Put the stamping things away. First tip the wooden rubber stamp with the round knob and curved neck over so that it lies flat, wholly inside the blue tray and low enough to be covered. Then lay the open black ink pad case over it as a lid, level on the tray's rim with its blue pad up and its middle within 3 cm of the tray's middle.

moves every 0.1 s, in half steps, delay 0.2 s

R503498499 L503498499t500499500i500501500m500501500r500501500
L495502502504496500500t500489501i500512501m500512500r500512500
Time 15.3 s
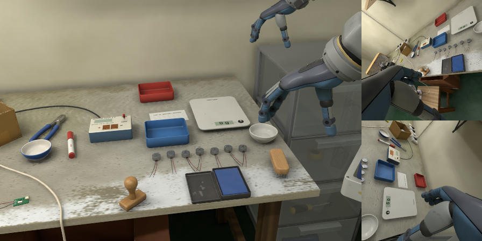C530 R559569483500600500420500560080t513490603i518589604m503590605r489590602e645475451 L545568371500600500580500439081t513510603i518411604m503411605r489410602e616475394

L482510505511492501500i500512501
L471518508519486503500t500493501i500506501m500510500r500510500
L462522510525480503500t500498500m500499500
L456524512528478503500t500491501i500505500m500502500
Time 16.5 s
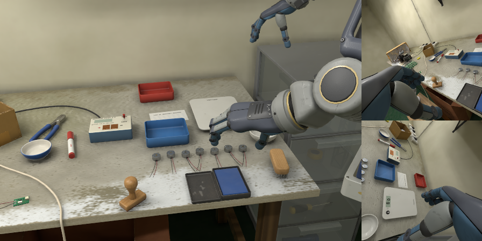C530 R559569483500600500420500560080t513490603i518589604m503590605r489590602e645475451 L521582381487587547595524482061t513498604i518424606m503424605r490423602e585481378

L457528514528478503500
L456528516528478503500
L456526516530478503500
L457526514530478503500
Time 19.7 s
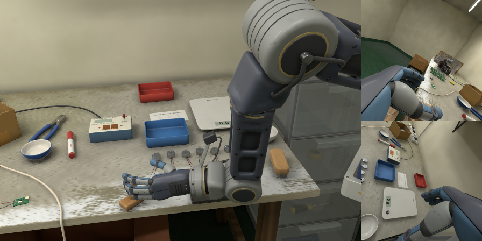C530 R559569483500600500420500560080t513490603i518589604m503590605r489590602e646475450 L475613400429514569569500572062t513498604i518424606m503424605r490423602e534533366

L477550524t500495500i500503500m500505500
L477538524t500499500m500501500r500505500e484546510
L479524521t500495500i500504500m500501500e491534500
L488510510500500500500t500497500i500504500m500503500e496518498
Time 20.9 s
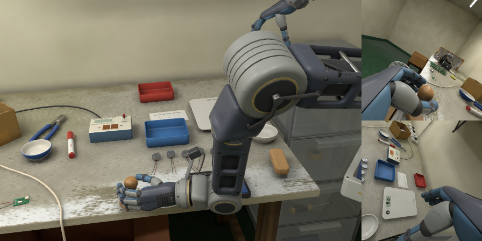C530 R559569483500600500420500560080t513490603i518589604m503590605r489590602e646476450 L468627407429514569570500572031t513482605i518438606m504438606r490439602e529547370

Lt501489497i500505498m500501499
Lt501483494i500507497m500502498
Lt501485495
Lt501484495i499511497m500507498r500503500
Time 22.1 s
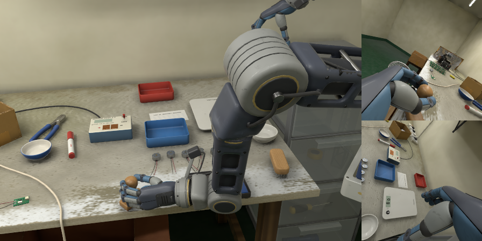C530 R559569483500600500420500560080t513490603i518589604m503590605r489590602e646476450 L468625408431515570571499570023t513478604i517443605m503443605r489447602e529545369

L505470534501530480500
L507476539500532478500t500483495i500509498m501504499
L507484544498532477500
L508488546495530478500e513468504
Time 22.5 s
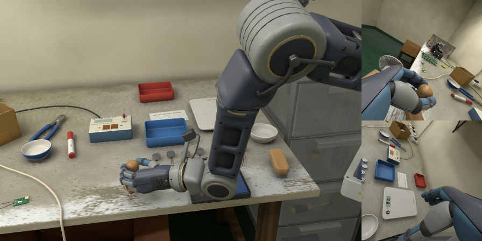C530 R559569483500600500420500560080t513490603i518589604m503590605r489590602e646476450 L469618415449522583583487554023t514478604i517443605m503443605r489447602e534529370

L507492548494528477500e511474505
L506494547491528478500e509478509
L507496548487528476500e508480511
L507498548485526477500e507484508
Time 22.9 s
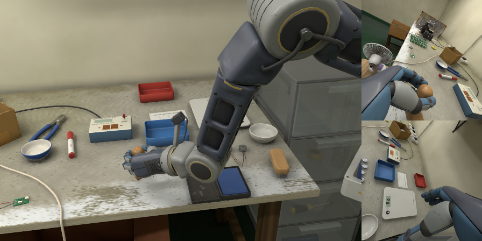C530 R559569483500600500420500560080t513490603i518589604m503590605r489590602e645475451 L471616426474532591590473535023t513478604i518443605m504442605r489447602e537523372

L507496548482524478500
L507496548479522479500
L508498542480518481500
L509500536483516485500
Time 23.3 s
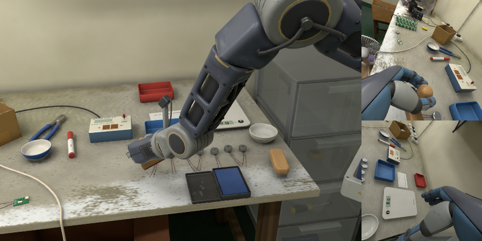C530 R559569483500600500420500560080t513490603i518589604m503590605r489590602e646476450 L474616436499546589590461522023t513478604i518443605m504442605r489447602e538521373

L505498534482514487500e490566426
L502496537476512486500e486570444
L506494543471512486500t499483495r501503499e482540500
L512494553469514487500
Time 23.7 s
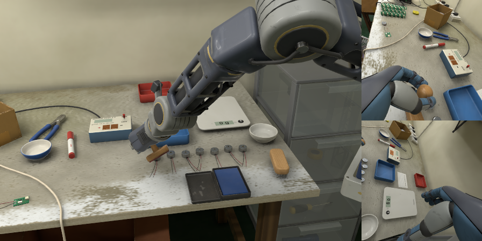C530 R559568483500600500420500560080t513490603i518589604m503590605r489590602e646475451 L475617444514558580587454518023t513478604i518443605m504442605r489447602e536531363

L512496553466512488500
L512498553465508489500
L512496553463506493500
L512496553462504497500
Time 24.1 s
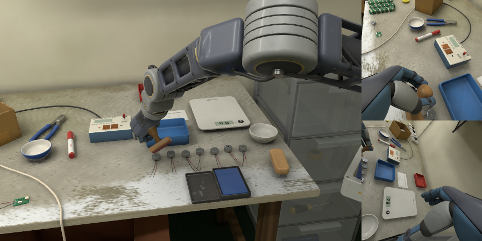C530 R559569483500600500420500560080t513490603i518589604m503590605r489590602e646475450 L477617455527573562584450522023t513478604i518443605m504442605r490446602e532532376

L512498553462500499500
L512500553462498501500
L512502553462498504500
L512504553463496506500
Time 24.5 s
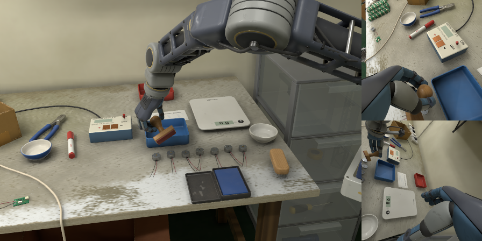C530 R559569483500600500420500560080t513490603i518589604m503590605r489590602e646475450 L479617466530587539583456534023t513478604i518443605m504442605r490446602e531529398

L513506551463492511500
L514510549466490514500
L513516546468490515500
L511522541470490516500
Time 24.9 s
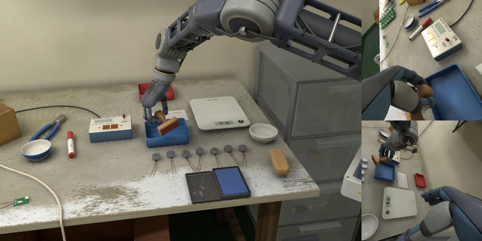C530 R559569483500600500420500560080t513490603i518589604m503590605r489590602e646475450 L482619477523596514583472548023t513478604i518443605m504442605r490446602e534532421

L510522538472490515500
L510520529478490513500
L508518520483492512500
L504510511
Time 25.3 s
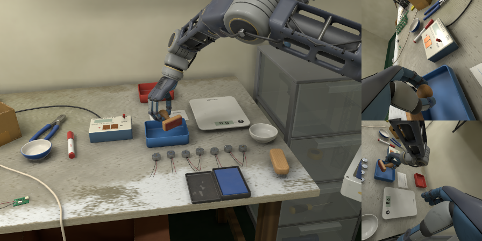C530 R559569483500600500420500560080t513490603i518589604m503590605r489590602e646475450 L483624485512599494581493558023t513478604i518443605m504442605r490446602e539542439

L503502504496500503500
L501496498
L501496498500500500500
L501500498
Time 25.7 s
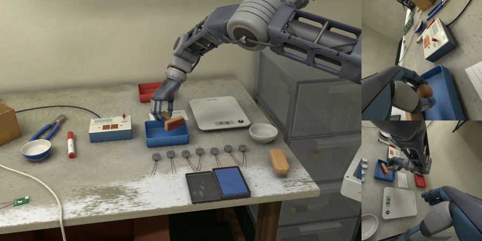C530 R559569483500600500420500560080t513490603i518589604m503590605r489590602e646475450 L484626487508599488580501561023t513478604i518443605m504442605r490446602e540545443

L503516499497498496500
L503532499496498494500
L501538498496498494500
L499534497497498496500
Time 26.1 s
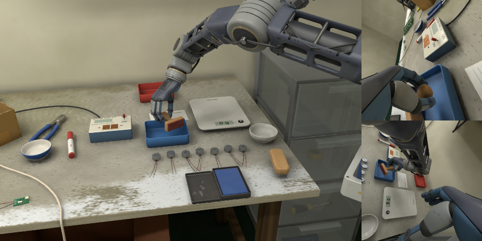C530 R559569483500600500420500560080t513490603i518589604m503590605r489590602e646475450 L484629487510599487579500561023t513478604i518443605m504442605r490446602e540549444

L501528498
L503520499t500487497i500506499m500504499r500503499
L502510501t500496499i500502499m500501499r500501500
Lt500501500i500499500m500499500r500499500
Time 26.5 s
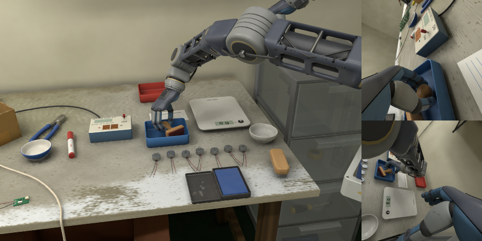C530 R559569483500600500420500560080t513490603i518589604m503590605r489590602e646475450 L484636486513598486578499562023t513478604i518443605m504442605r490446602e540555445

L501500498t500503500i500497500m500497500r500496500
Lt500505500i500495500m500495500r500495500
Lt500510500i500490500m500490500r500487500
Lt500508500i500492500m500493500r500490500
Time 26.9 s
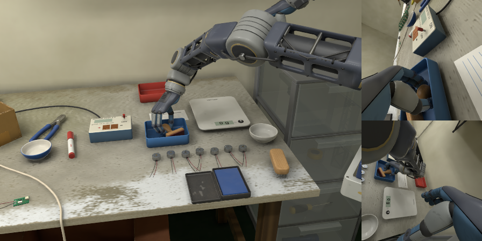C530 R559569483500600500420500560080t513490603i518589604m503590605r489590602e646475450 L484637486512598486578499562028t513481604i518441605m504440605r490444603e540555446

Lr500492499
hold
L502492501
L502470501r500499500
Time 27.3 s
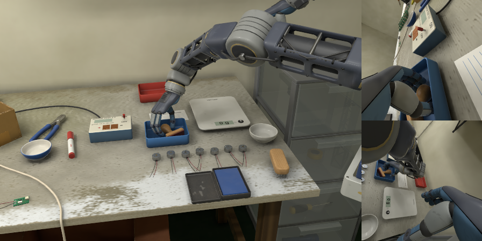C530 R559569483500600500420500560080t513490603i518589604m503590605r489590602e646475450 L484638486512598486578499562044t513489604i518432605m504432605r489433602e540555445

L504444497500498500500
L509422487501486503500
L517414475502472505500t500506500i500494500m500494500r500494500
L533434447502464505500t500517500i500483500m500482500r500484500
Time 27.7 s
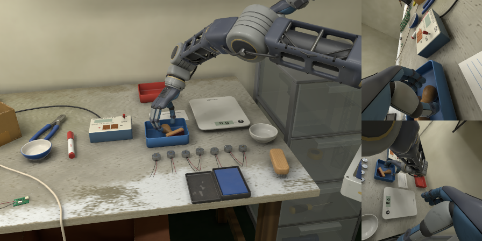C530 R559569483500600500420500560080t513490603i518589604m503590605r489590602e646475450 L484630486512598486577499564044t513489604i518432605m504432605r489432602e540548444

L550466422502464505500t500520499i500482500m500479500r500482500
L556490409502464505500
L559502409502462505500i500493498r500493500
L560506407501462507500r500496500
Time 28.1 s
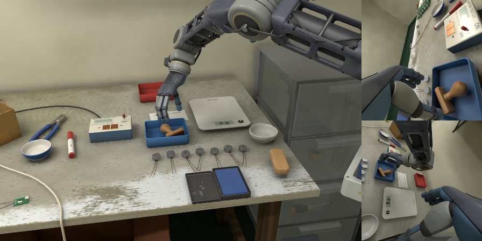C530 R559569483500600500420500560080t513490603i518589604m503590605r489590602e646475450 L491618476511599490561501579073t513503605i518417606m504417606r489418602e540535436

L560506407501462507500r500497500
L559504409504462506500
L559504409504464506500i500497499
L559508409502464505500
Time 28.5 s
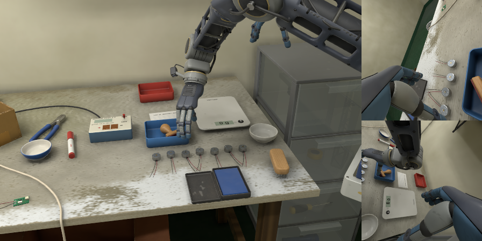C530 R559569483500600500420500560080t513490603i518589604m503590605r489590602e646475450 L505620453507600495533502594081t513510603i518414605m504411605r489410602e540521421

L558512410502464505500
L555516416502464505500
L551520425502468505500
L541524440500474504500
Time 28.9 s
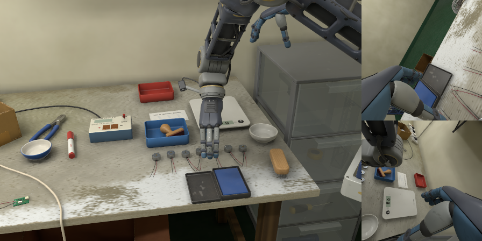C530 R559569483500600500420500560080t513490603i518589604m503590605r489590602e646475450 L517622434503600499506501600081t513510603i518412605m504410605r489410602e542513412

L528526456501480503500
L516516477502488501500
L506504492500496500500
hold
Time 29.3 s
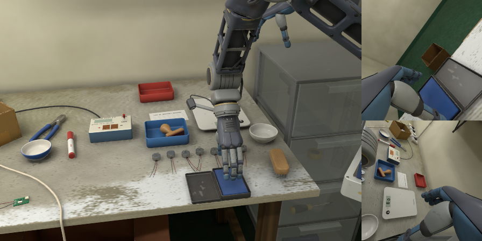C530 R559569483500600500420500560080t513490603i518589604m503590605r489590602e646475450 L524628422500600500488500599081t513510603i518412605m504410605r489410602e541513408

L500498500
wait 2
L500498500
L500500500
Le495506493
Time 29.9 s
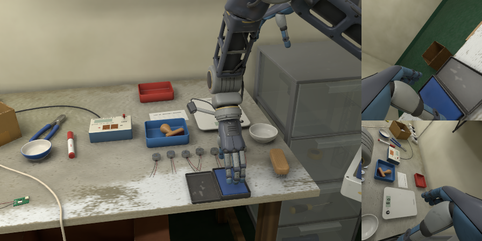C530 R559569483500600500420500560080t513490603i518589604m503590605r489590602e646475450 L524628422500600500487500599081t513510603i518412605m504410605r489410602e541513408

hold
hold
hold
Lt500501500i500498499
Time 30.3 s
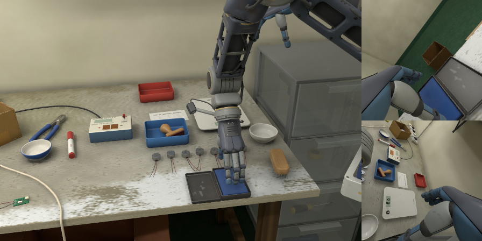C530 R559569483500600500420500560080t513490603i518589604m503590605r489590602e646475450 L524628422500600500487500599081t513510603i518412605m504410605r489410602e541514407

Lt500506497i500492496m500496498r500498499
Lt498513493i500488494m500489494r500492496
Lt499517489i500482489m500483489r500485491
Lt500515489i500483488m500483488r500484489
Lt501510492i500487490r500490492
Lt501505495i500492492m500494495r500493494
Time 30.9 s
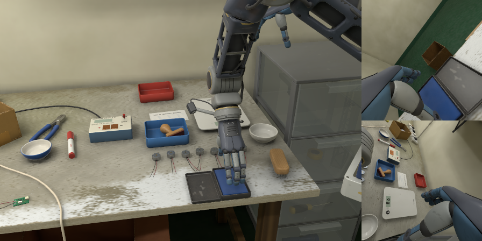C530 R559569483500600500420500560080t513490603i518589604m503590605r489590602e646475450 L524628422500600500487500599081t511522597i518403601m503401600r489403598e541514407

Li500497496m500498498r500495496
hold
L501506498t500499501i500503502m500501501r500501501
L501524498t500494504i500506504m500503501
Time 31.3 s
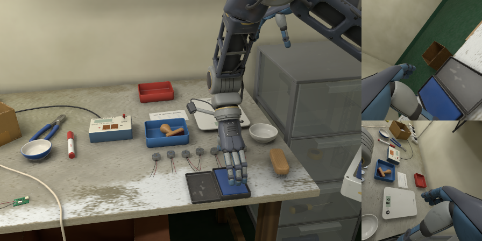C530 R559569483500600500420500560080t513490603i518589604m503590605r489590602e646475450 L524628422500600500487500599081t513531589i518390590m503389591r489390589e541514407

L502538501t500498502i500501500m500501500
L502542501t500493505i500503502m500503502
L501540498t500501500i500499499m500501501
L501532498t500498502i500502502
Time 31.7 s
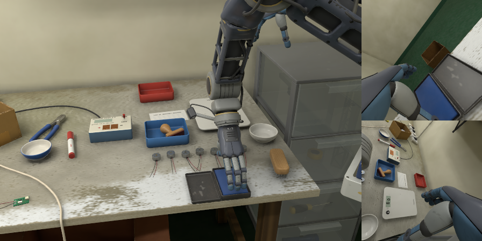C530 R559569483500600500420500560080t513490603i518589604m503590605r489590602e646475450 L524634422500600500487500599081t513528592i518394592m503391592r489391590e537519409

L503520499t500503498i500499499
Li500499500
hold
Lt500497502i500504503m500505504r500507505
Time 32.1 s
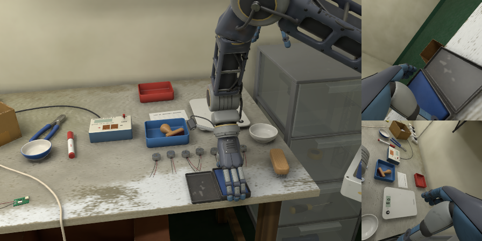C530 R559569483500600500420500560080t513490603i518589604m503590605r489590602e646475450 L524640422500600500487500599081t513527593i518394593m503392593r489391590e535523410

Lt500490507i500512508m500511508r500513509
Lt500489507i500512508m500511508r500513509
Lt500495504i500510507m500511507r500505504
Lt500498501i500500499m500498498r500501500
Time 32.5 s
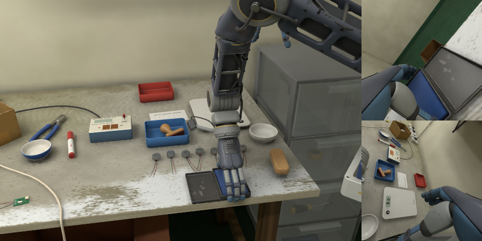C530 R559569483500600500420500560080t513490603i518589604m503590605r489590602e646475450 L524640422500600500487500599081t513524595i518399597m503399598r489400596e535523410

Lt500497501r500499499
Lt500493504i500505502m500501500r500503501
Lt500490505i500507504m500505502r500502501
Lt499490504i500508504
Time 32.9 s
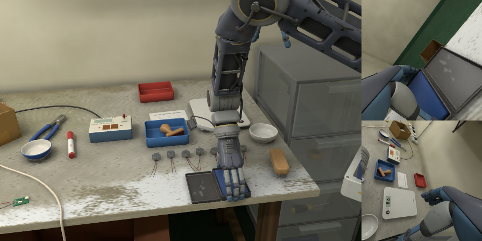C530 R559569483500600500420500560080t513490603i518589604m503590605r489590602e646475450 L524640422500600500487500599081t513523596i518400597m503399598r489400597e535523410

Lt499489504i500509504r501503501
Lt499488505i500509504m500505502
L502496501t500487505i500510504
L498476504t500487505i500511504m500506502r500503501
L495452511t499486505
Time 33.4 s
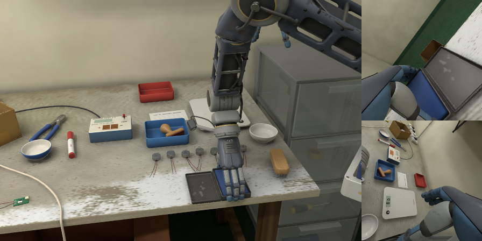C530 R559569483500600500420500560080t513490603i518589604m503590605r489590602e646475450 L524640422500600500487500599081t513521597i518401598m503401600r490401597e536523410

L486432529t499485506i499511505m500506502
L474428547
L464442567t499483506i499513505m500507502
L456460581t500481506
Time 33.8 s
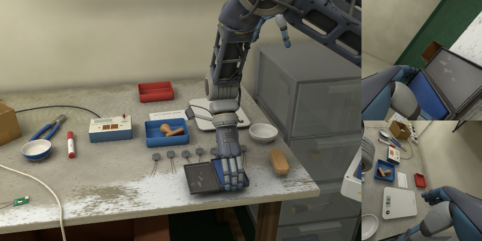C530 R559569483500600500420500560080t513490603i518589604m503590605r489590602e646475450 L522629427500600500487500599081t513521598i518401598m503401600r489401597e540516410

L452476588
L451484590
L451486590
L451488590
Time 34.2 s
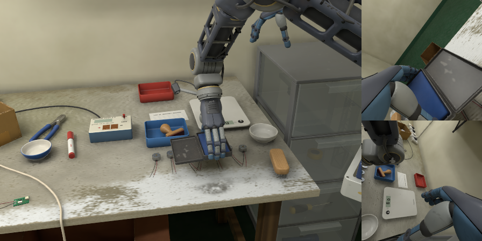C530 R559569483500600500420500560080t513490603i518589604m503590605r489590602e646475450 L512622444500600500487500599081t513520598i518401599m503402600r489401597e539522420

L451490590
L449490589t498482506m501507502r501504502
L452494583
L457502577
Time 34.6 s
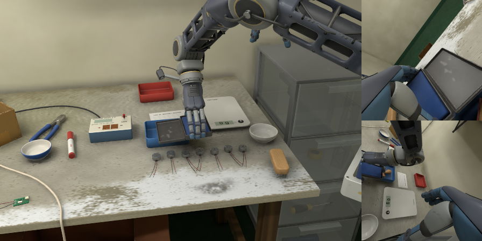C530 R559569483500600500420500560080t513490603i518589604m503590605r489590602e646475450 L501620464501600500487500599081t513520598i518401599m503402600r489401597e538535434

L464508563
L473512545t499483506i500513505m500508502r500505502
L486506524
L496500507
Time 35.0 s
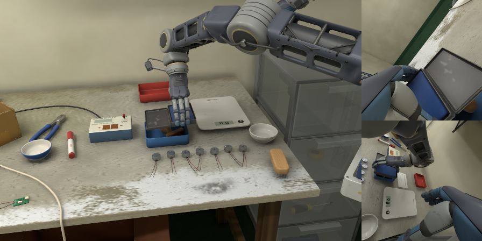C530 R559569483500600500420500560080t513490603i518589604m503590605r489590602e646475450 L492621480501600500487501599081t512520598i518401599m504402601r490401597e542554448

hold
hold
L501512498500500504500
L501528498499500506500
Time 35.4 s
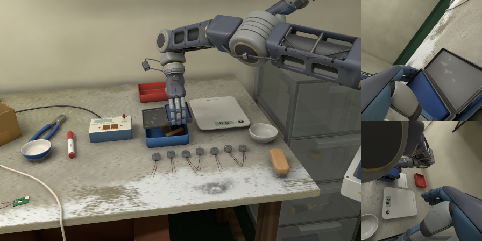C530 R559569483500600500420500560080t513490603i518589604m503590605r489590602e646475450 L491622482500600500487500599081t512521598i518402599m503402601r489402598e543556449

L503532499497500505500
L503528499498500504500
L503522499
L501516498t499486505i499509503m500505501r500504502
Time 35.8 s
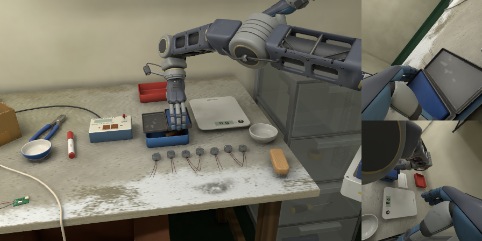C530 R559569483500600500420500560080t513490603i518589604m503590605r489590602e646475450 L491628482497600499487501599081t512521598i518402599m503402601r489402598e543560450

L503510499t500496502i500503502m500502501r500501501
L503504499t499501499i500499499m500499499r500499499
Lt501504498i500497498m500497498r500497498
Lt501505496i500496496m500495496r500497497
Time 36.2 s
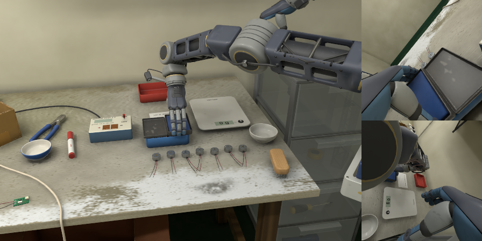C530 R559569483500600500420500560080t513490603i518589604m503590605r489590602e646475450 L491631482496600499487501599081t513521598i518400598m503401601r489401598e543561450

Lt499508492i500491492m500490491r500492493
Lt499506494i500493494m500492494
Lt499503497i500496497m500495496r500494495
hold
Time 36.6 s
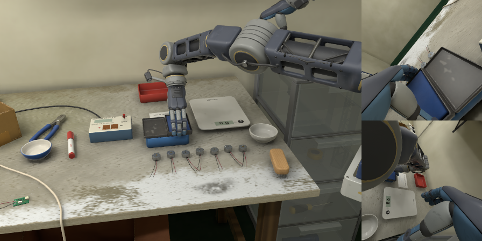C530 R559569483500600500420500560080t513490603i518589604m503590605r489590602e646475450 L491631482496600499487501599081t513529592i518394593m503394594r489395593e543562450

hold
hold
hold
L504476497
L504454497
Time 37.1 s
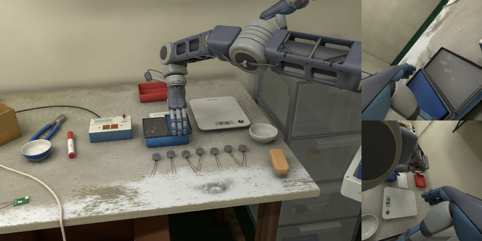C530 R559569483500600500420500560080t513490603i518589604m503590605r489590602e646475450 L491631482496600499487501599081t512530591i518392591m503391592r489391589e543562450

L507434495
L513424491
L528420480
L544428470
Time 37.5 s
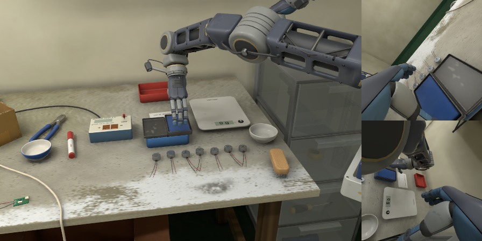C530 R559569483500600500420500560080t513490603i518589604m503590605r489590602e646475450 L492621481496600499487501599081t512530591i518392591m503391592r489391589e542554448

L546438465
L546450467
L538460472
L530468479
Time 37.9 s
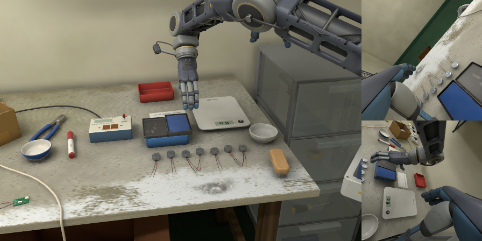C530 R559569483500600500420500560080t513490603i518589604m503590605r489590602e646475450 L502605474496600499487501599081t512530591i518392591m503391592r489391589e543530437

L517482488
hold
hold
hold
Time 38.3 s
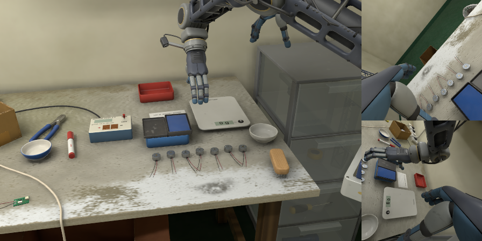C530 R559569483500600500420500560080t513490603i518589604m503590605r489590602e646475450 L506601471496600499487501599081t512530591i518392591m503391592r489391589e544524434

hold
hold
hold
hold
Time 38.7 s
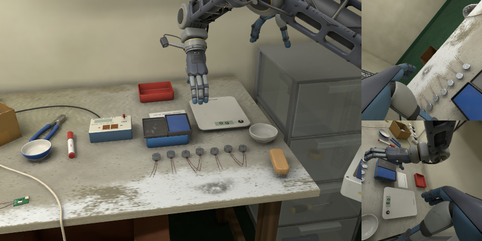C530 R559569483500600500420500560080t513490603i518589604m503590605r489590602e646475450 L506601472496600499487501599081t512530591i518392591m503391592r489391589e544524434

hold
hold
hold
hold
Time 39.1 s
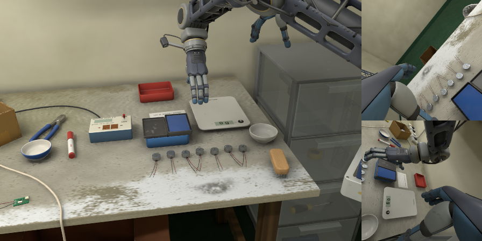C530 R559569483500600500420500560080t513490603i518589604m503590605r489590602e646475450 L506601472496600499487501599081t512530591i518392591m503391592r489391589e544524434

done
